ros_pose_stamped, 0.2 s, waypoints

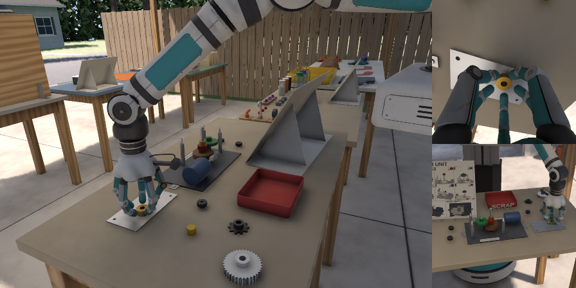R 601 428 28, 0 0 -100, 37 93 0, 40, tips 0 -28 147, 27 -9 146, 17 23 146, -17 23 146, -27 -9 147. Camera 44 775 438, 61 -70 -37, -76 -65 -3
pose: {position: {x: 0.6009, y: 0.4282, z: 0.0284}, orientation: {x: 0.188, y: 0.982, z: 0.000, w: 0.001}}
gripper: {position: 0.0405}
thumb: {thumb_x: 0.0000, thumb_y: -0.0277, thumb_z: 0.1467}
index: {index_x: 0.0269, index_y: -0.0086, index_z: 0.1464}
middle: {middle_x: 0.0168, middle_y: 0.0232, middle_z: 0.1462}
ring: {ring_x: -0.0166, ring_y: 0.0230, ring_z: 0.1461}
little: {little_x: -0.0267, little_y: -0.0088, little_z: 0.1466}

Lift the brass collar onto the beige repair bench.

pose: {position: {x: 0.5998, y: 0.4141, z: 0.0484}, orientation: {x: 0.193, y: 0.981, z: -0.001, w: 0.001}}
gripper: {position: 0.0336}
thumb: {thumb_x: 0.0000, thumb_y: -0.0241, thumb_z: 0.1458}
index: {index_x: 0.0224, index_y: -0.0076, index_z: 0.1454}
middle: {middle_x: 0.0143, middle_y: 0.0196, middle_z: 0.1452}
ring: {ring_x: -0.0141, ring_y: 0.0195, ring_z: 0.1451}
little: {little_x: -0.0226, little_y: -0.0073, little_z: 0.1456}
